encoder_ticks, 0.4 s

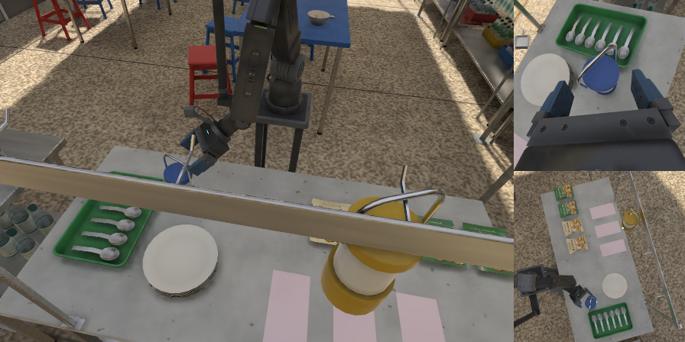R joints 15 23 133 63 -39 154, 326 -219 925, 41 -69 -60, -86 -51 0, 94. Camera 874 43 1507, -67 -10 -73, -18 98 3
2223,2313,3563,2760,1603,3800,94

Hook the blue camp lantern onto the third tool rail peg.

2248,2467,3507,2635,1556,3932,94
